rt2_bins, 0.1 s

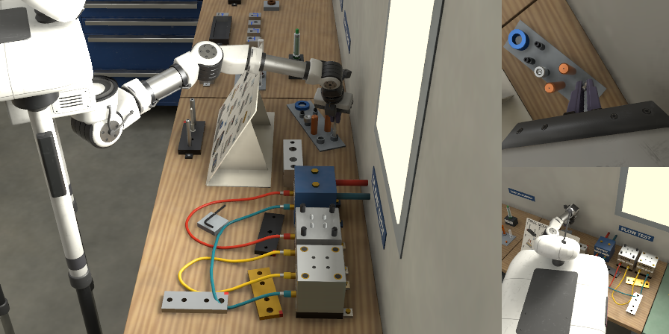R 977 111 86, 27 32 -91, 77 -64 0, 7. Base. Camera 157 -1522 1230, 25 77 -59, 95 -32 -1

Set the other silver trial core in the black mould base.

0 127 129 136 128 128 128 254 128 128 128
